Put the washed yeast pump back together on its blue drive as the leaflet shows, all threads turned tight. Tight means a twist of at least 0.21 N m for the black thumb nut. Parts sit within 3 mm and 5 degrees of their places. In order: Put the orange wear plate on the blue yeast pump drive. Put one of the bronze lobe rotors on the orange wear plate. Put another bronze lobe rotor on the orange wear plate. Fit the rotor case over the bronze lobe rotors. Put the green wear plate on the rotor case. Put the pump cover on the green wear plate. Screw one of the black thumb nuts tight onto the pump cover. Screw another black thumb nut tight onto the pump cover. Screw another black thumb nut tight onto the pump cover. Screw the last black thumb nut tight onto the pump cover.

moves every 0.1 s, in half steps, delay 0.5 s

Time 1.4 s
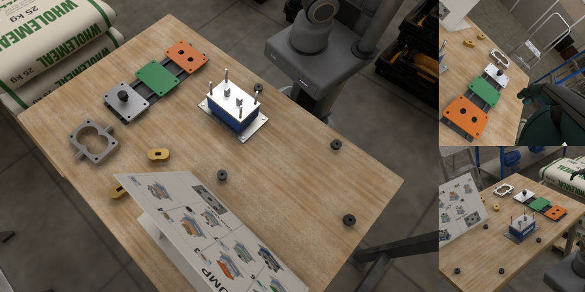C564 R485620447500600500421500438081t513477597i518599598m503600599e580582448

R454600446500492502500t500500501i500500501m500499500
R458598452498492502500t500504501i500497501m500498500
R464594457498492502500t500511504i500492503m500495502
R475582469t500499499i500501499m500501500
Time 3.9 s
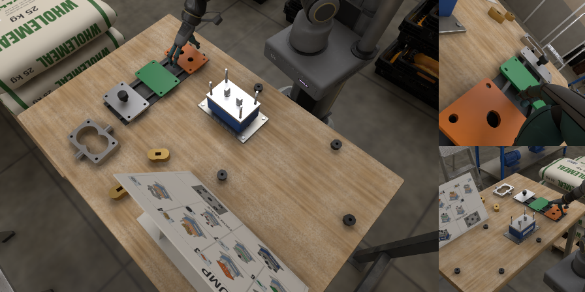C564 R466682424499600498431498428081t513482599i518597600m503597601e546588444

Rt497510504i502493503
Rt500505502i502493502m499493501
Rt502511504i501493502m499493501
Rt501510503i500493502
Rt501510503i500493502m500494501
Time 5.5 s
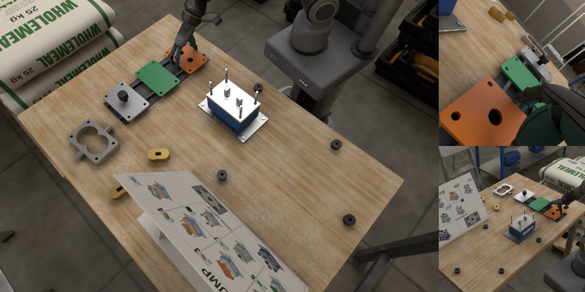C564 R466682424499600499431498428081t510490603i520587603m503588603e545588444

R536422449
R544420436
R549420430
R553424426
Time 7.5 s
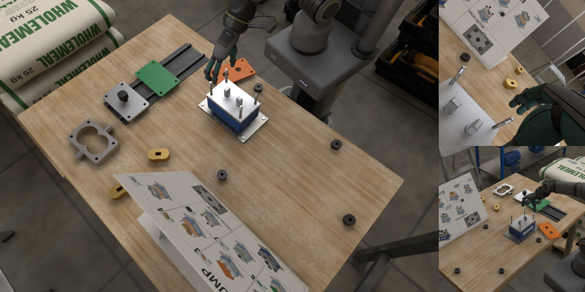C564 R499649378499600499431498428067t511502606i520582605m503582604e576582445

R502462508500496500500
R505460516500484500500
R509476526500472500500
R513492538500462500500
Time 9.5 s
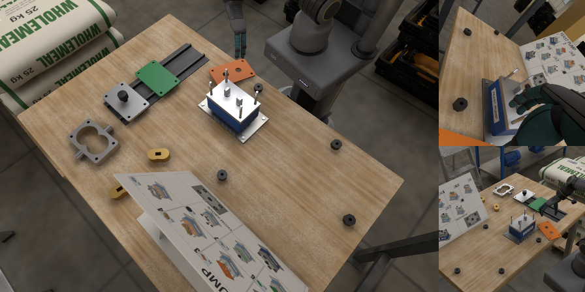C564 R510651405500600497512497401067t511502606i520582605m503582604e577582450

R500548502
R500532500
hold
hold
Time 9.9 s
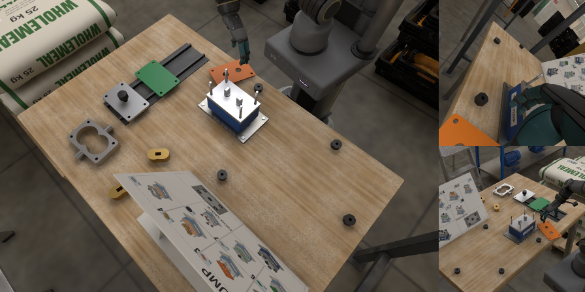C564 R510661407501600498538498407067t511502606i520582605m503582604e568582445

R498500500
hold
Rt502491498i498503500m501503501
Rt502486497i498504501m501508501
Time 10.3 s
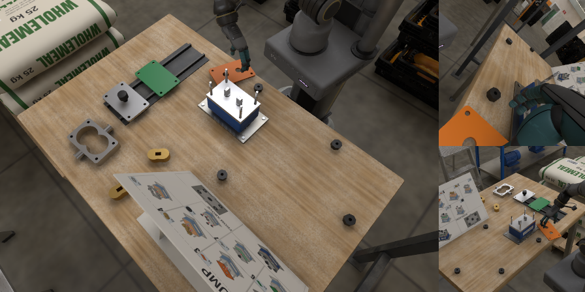C564 R511668407501600498544498410067t511502606i520582605m503582604e562583442

R500500500t502483495i498513496m501513498
Rt501483493i499513494m500513495
Rt502483490i500519489m500517490
Rt498484488i500517488m500516489
Rt500489491
Ri500506495m500506495
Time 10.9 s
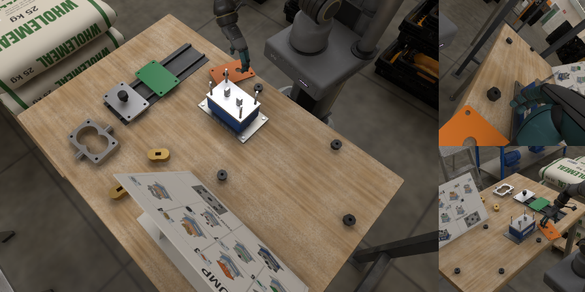C564 R510669407501600498544498410076t512496605i518585605m503585605e562583442

Rt500497497i500503497m500503497
R498502500t500501502i500497503m500496503
R490516504t500508506i500491507m500490507
R482532509t500511509i500488509m500488509
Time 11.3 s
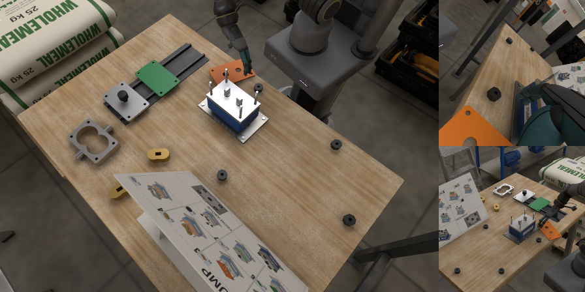C564 R511669407501600498544498410081t514475595i518604595m503604596e562583442

R478550511500498500500t500507506i500499501m500500499
R480556511t500502501i500498500m500501499
R486554507t500497497i500497502m500497502
R492544502t500499499m500496503
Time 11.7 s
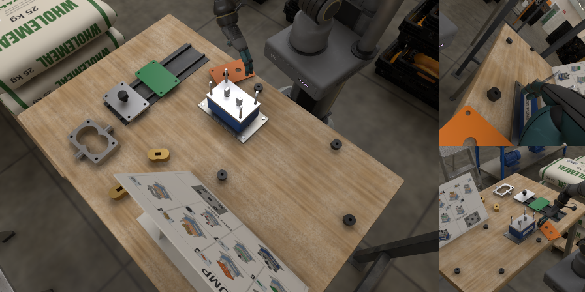C564 R511669407501600498544498410081t513469590i518609590m503610592e562583442

R498532500t500502501m500496503
R500522500m500498502
Rt500503502
Ri500498501m500499500
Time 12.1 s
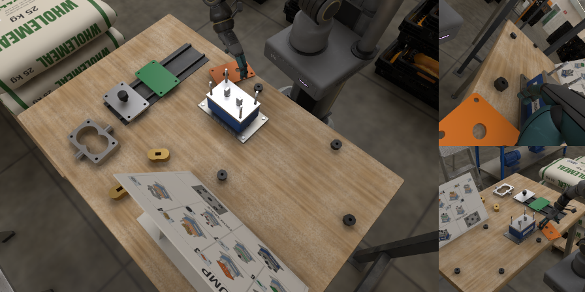C564 R507676409501600498545498411081t513479598i518602596m503603596e556585439

Rt500504502i500496502m500497501
Rt500501500i501500500m500499500
Ri500501499
Ri500502499m500501500
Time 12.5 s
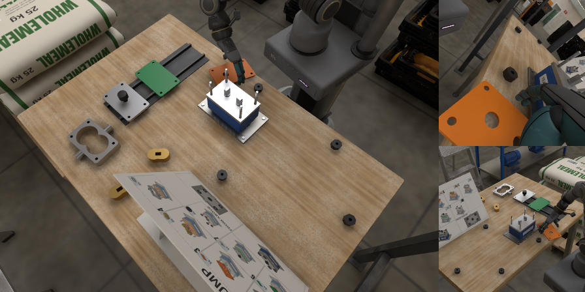C564 R507683409501600498545498411081t513479597i518598599m503599600e551586436

R500502500500498500500
R500506498
R500506498498498500500
hold
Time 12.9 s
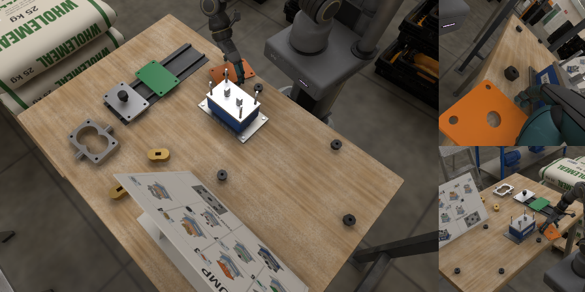C564 R507684409501600498545498411081t513482599i518596600m503597601e551587436

R498500500
hold
hold
hold
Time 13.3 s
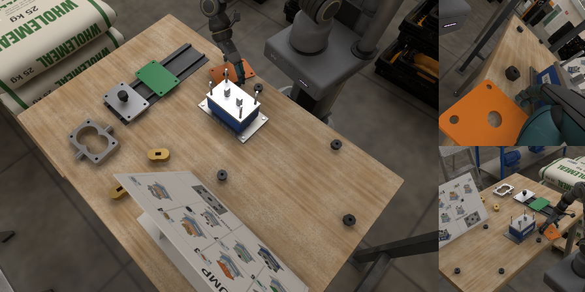C564 R507684409501600498545498411081t513482599i518597600m503598601e551587436

Rt498501501i500497502m500498502
Rt498505503i501493503m500493502
Rt499510504
Rt498504502i502493503m499493502
Rt499509503i501493502m499493501
Rt499510503i500493502m499493501
Rt500510503i500493502m500493501
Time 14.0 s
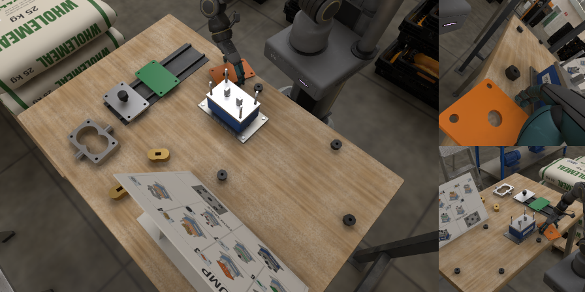C564 R507685409501600497546497411081t512482599i518596601m503597602e550587436

Rt500510503i500493502m500493501
Rt501512503
Ri500494501
hold
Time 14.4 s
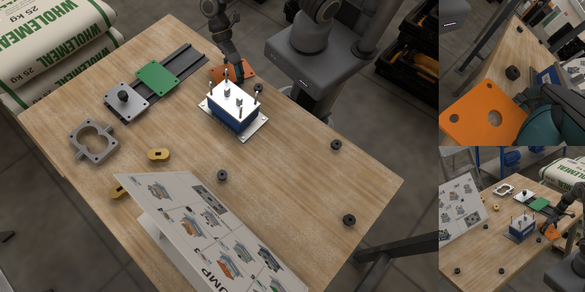C564 R507685409500600497546497411081t510489602i520588604m503588604e550587436

hold
R500492500
R500480500
R500462500
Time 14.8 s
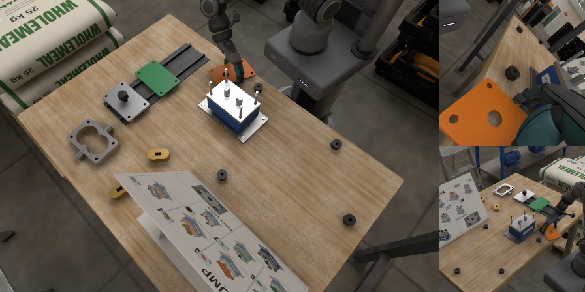C564 R507684409500600497546497411081t510489603i520586604m503586604e550587436

R498446500
R498426500
R498410500
R500394496
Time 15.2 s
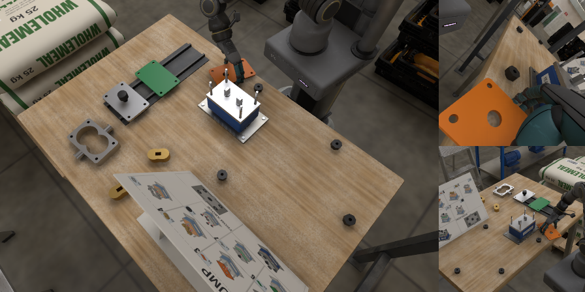C564 R507684409500600497546497411081t511490603i520587604m503586604e551587436

R500386490
R499402478500508498500
R499428468500520498500
R499458464500532498500
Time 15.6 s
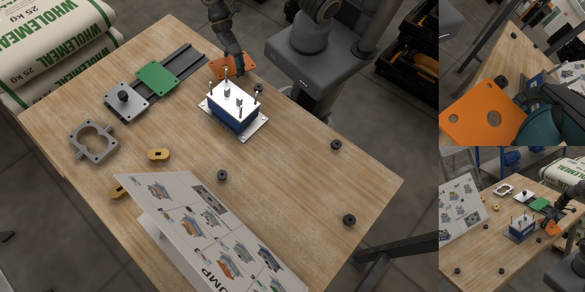C564 R507673409500600497546497411081t511490603i520587604m503586604e556585439

R499474462500538500500
R498486460500542500500
R498492458500544500500
R498496456500544498500
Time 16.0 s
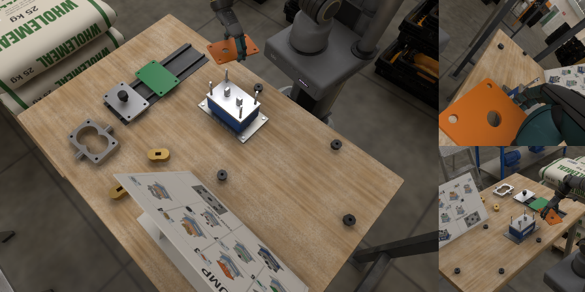C564 R507654406500600497543497410081t511490603i520587604m503586604e564582443

R498498452500544500500
R498498450500544500500
R498500450500544500500
R500500452500542500500
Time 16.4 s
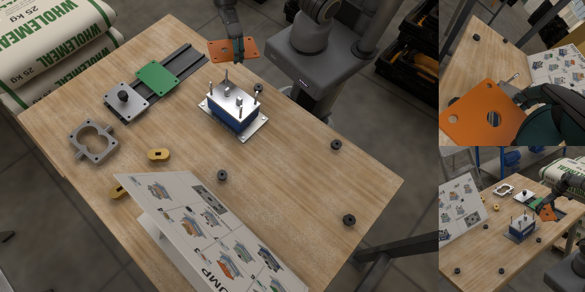C564 R507650399500600498520498402081t511490603i520587604m503586604e570582446

R500500452500542500500
R498498452500542500500
R498498450500544500500
R498498450500544502500
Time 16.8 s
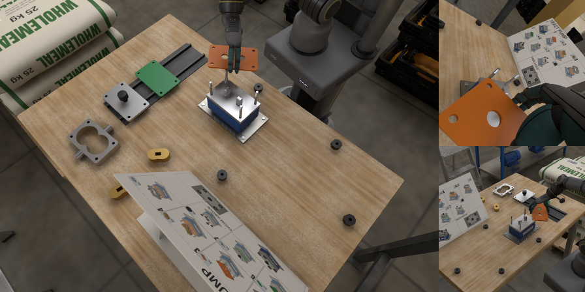C564 R506650390500600498492498400081t511490603i520587604m503586604e574582448

R500500450498544502500
R498498454498540500500
R498500458498536500500
R499500466500530500500
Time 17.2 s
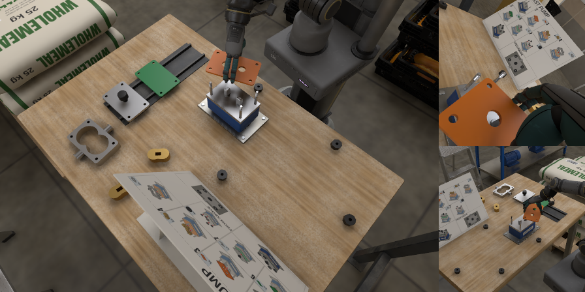C564 R506650382500600499466499406081t511490603i520587604m503586604e576582448

R499502472500524500500
R499504480500516500500
R498506488498510500500
hold
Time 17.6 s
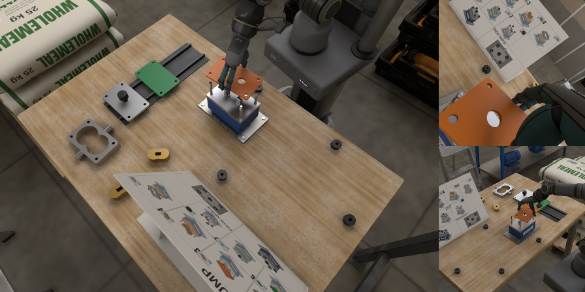C564 R506650373499600499442499418081t511490603i520587604m503586604e576582446

hold
hold
R500500502500500498500
R496504504500500492500
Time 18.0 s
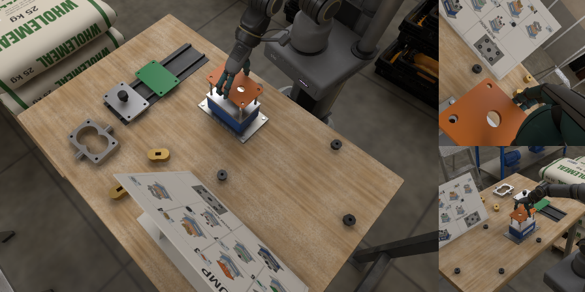C564 R506650368499600499431499427081t511490603i520587604m503586604e575582444

R494506506497498486500
R492510506497498486500
R496512504
R498512502
R498512500
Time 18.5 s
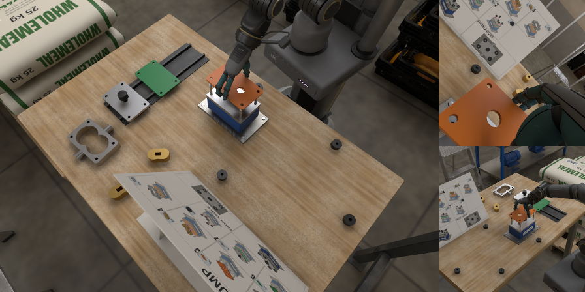C564 R506651368499600498430498428081t511490603i520587604m503586604e575582443

R498512500
R498514500
R498514500
R498514500
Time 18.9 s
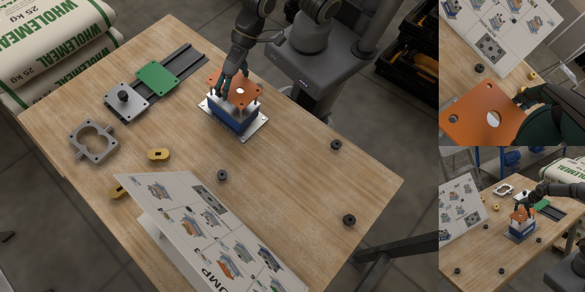C564 R506652368506600497431502428081t511490603i520587604m503586604e573582443

R500512500
R500512500
R498512500
R498512502
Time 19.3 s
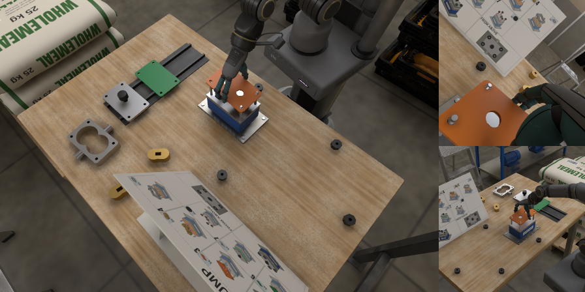C564 R506655368506600497431503428081t511490603i520587604m503586604e572582442

R498514502
R500512502
R498512500
R498512500
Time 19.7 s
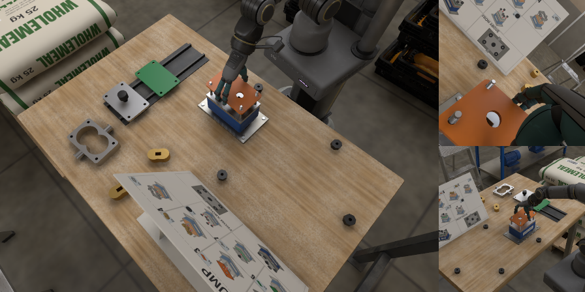C564 R506657368506600497431503428081t511490603i520587604m502586604e571582442

R498512500
R500512500
R500512500
R498514500
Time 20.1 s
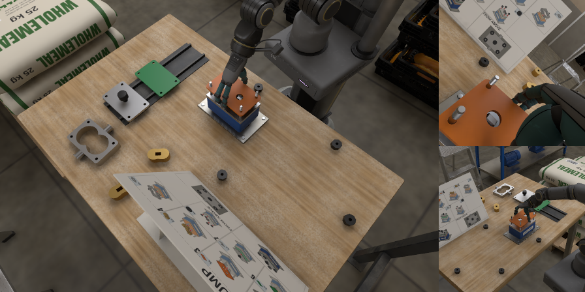C564 R506660368506600497431503428081t511490603i520587604m503586604e570582441

R498514502
R498514502
R498512502
R498512500
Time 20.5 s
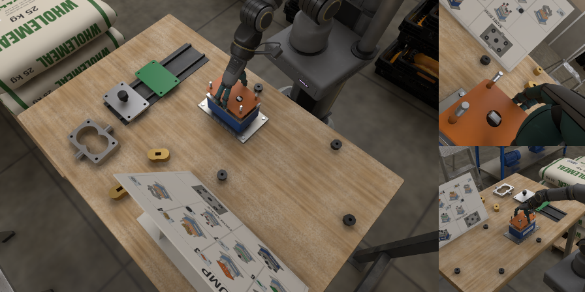C564 R506662368506600497431503428081t511490603i520587604m502586604e569582440

R500512500
R500512500
hold
R498498500
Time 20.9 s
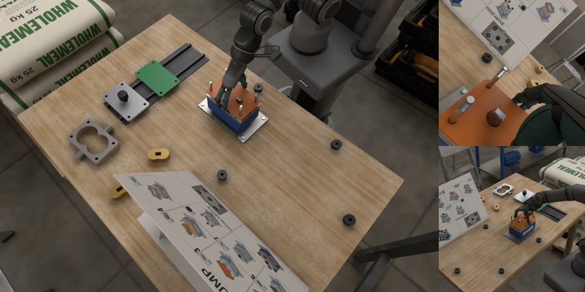C564 R506665368507600497431503428081t511490603i520587604m502586604e568582440

hold
hold
R500500502
hold
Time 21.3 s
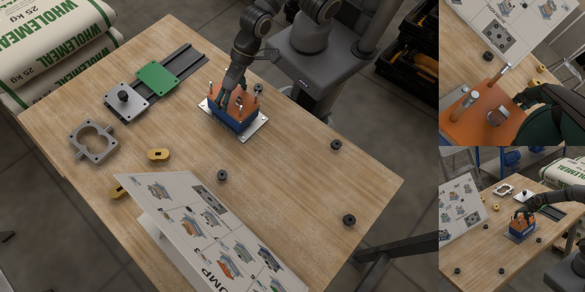C564 R506667368506600497431502428081t511490603i520587604m502586604e567582439

hold
R500498502t500510502
Rt500505501i500498500m500497500
R500496500t500499500i500501500m500501500
R498494500
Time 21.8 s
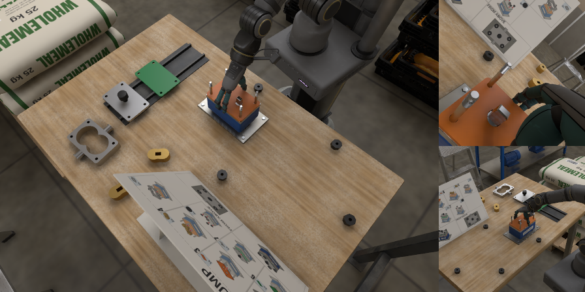C564 R506667368507600497431503428081t511490603i520587604m502587604e567582439

R498488500t500498499i500501500m500501500
R498482502t500498499i500502500m500502500
R498464502t500496499i500504500m500504500
R498446500t501493496i499508496m500508497
R498430500t502495497m501507497
R500426500i498504497m501504498
R500434500t501500500i499502498
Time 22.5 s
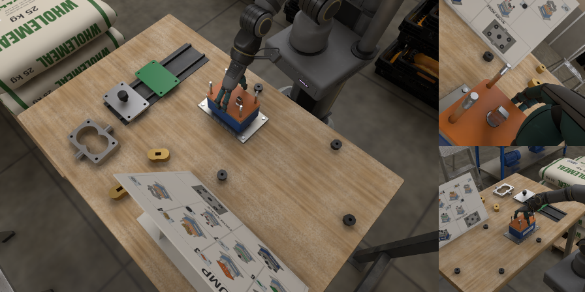C564 R506666368506600497431503428081t511489603i520589603m502588604e568582439

R498448500i499502498
R498470500t500500499i500502498
R498486500i500502498
Ri500503498
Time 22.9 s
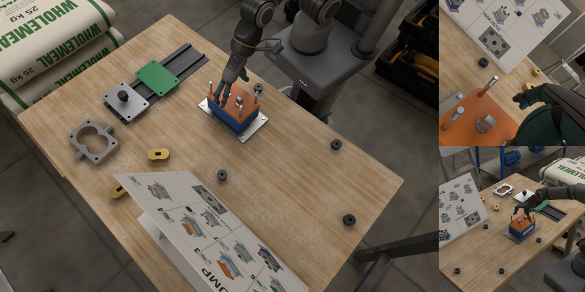C564 R506657368506600497431502428081t511482599i519594602m503595602e571582442

Ri500503498
hold
hold
hold
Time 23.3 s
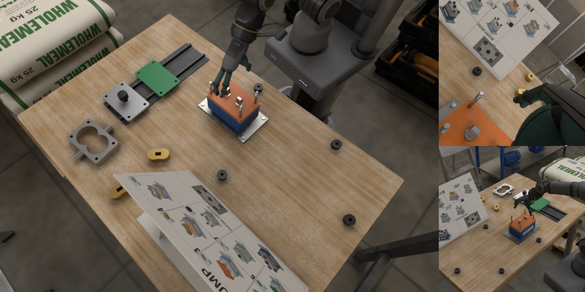C564 R506647368506600497431502428081t512482600i518593603m503596602e574582443

hold
R496500500
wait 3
R500498502
R500490502e500492500
R498476500e500478500
R498460500i500503498e498462498
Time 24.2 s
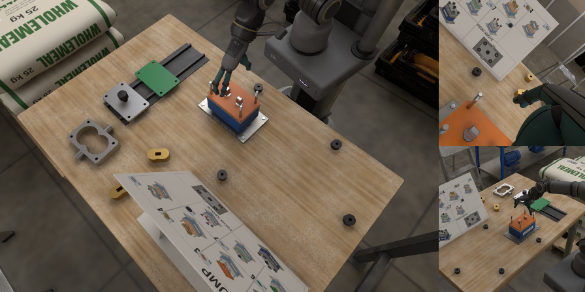C564 R506647368506600497431503428081t513483599i518592603m503596602e574582443

R498446500i500503498e500452500
R498440500i500503498e502448500
R498442500e500448500
R498446500e500450500
R500450500e500450500
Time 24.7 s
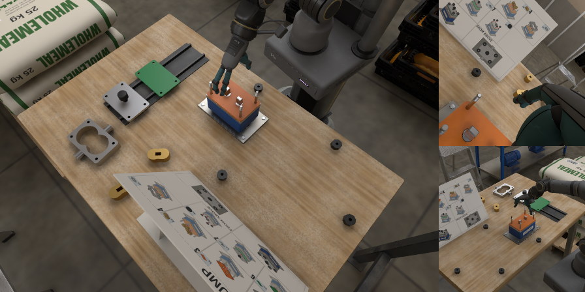C564 R506645368506600497431502428081t513483599i518593603m503596602e574580443

R498450500e500450500
R498450500e500450500
R498456500e498450500
R498468502e498454498
